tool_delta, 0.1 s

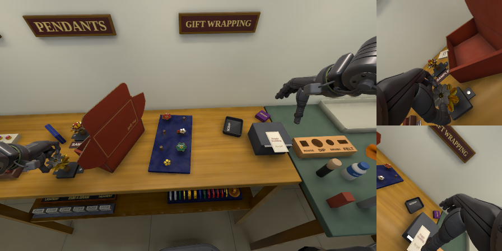R 275 306 332, 0 100 0, -9 0 100, 81, tips 13 -10 103, 18 89 104, 3 90 105, -11 90 102, -24 88 86. L -441 485 266, 0 100 0, 8 0 -100, 23, tips 13 -14 91, 13 -63 91, 5 -37 58, -9 -34 51, -18 -34 46. Base. Camera 564, 0 76 65, 100 0 0

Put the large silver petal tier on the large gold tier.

R500500500 L502499500500500500497t500499499i500503499m500500500r500500501l500500500 B500500500
